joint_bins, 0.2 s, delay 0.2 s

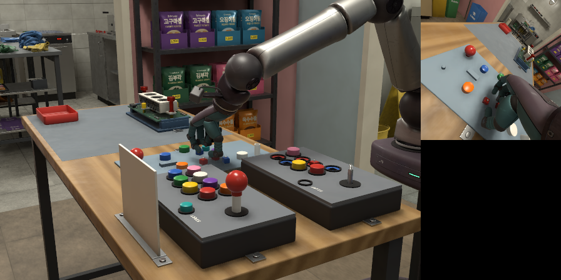R joints -14 40 -16 75 -30 61 90, 646 -68 19, -1 0 -100, 28 -96 0, 20, tips 17 22 107, 17 71 108, 6 44 74, -10 40 66, -22 39 60. Torso joints 506. Camera 1038 922 363, -36 -89 -28, -92 38 -1

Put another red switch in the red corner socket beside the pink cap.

128 128 128 127 128 128 127 53 128 128 128 128 128 128 128 128 128 128 128 128 128 128 128 128
